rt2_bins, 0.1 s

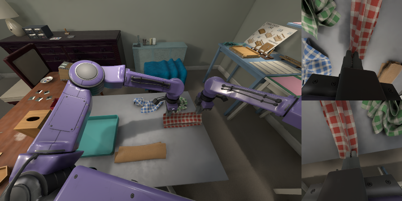R 546 -183 80, 0 0 -100, 96 29 0, 2. L 490 -5 80, -1 1 -100, -95 -30 1, 6. Base. Camera 126 18 591, 64 15 -75, 23 -97 0

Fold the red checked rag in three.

0 128 128 128 129 126 129 255 127 128 128 128 126 128 243 128 128 128
